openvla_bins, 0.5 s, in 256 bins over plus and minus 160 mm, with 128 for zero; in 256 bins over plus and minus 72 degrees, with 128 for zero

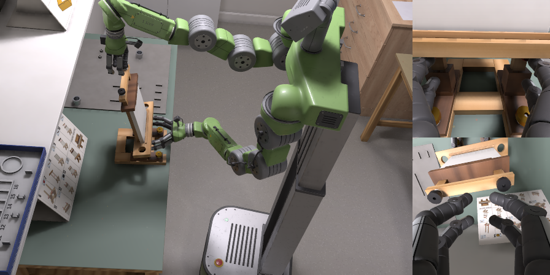R -316 -250 1628, -8 65 76, -12 75 -65, 22, tips 18 -19 147, 18 19 147, -18 19 147, -18 -19 147. L -234 -19 1946, -99 8 8, -1 -76 65, 124, tips 19 71 146, 18 -70 146, -18 -70 147, -18 70 147. Base. Camera 1579, 10 -65 -76

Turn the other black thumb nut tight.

127 113 138 133 84 76 44 128 128 128 128 128 128 128 128 128 128 128 128 128 128 128 128 128 128 253 128 128 128 128 128 128 128 128 128 128 128 128 128 128 128
